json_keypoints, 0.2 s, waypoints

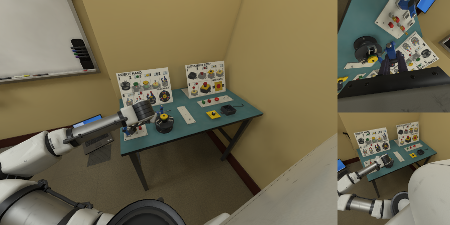R 704 -111 1041, 68 -11 -72, 51 78 37, 19. Base. Head -26 41. Camera 246 -37 1451, 68 -33 -65, -44 -90 0
{"arm": {"points": [622.3, -98.7, 1127.3, 694.7, -126.4, 1033.7, 714.3, -96.3, 1047.8]}, "base": [0.0, 0.0, 0.000], "head": [-0.451, 0.711]}

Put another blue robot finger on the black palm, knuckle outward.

{"arm": {"points": [620.2, -145.4, 1126.8, 697.1, -146.0, 1034.2, 709.0, -135.3, 1046.1]}, "base": [0.0, -0.1, 0.000], "head": [-0.448, 0.712]}
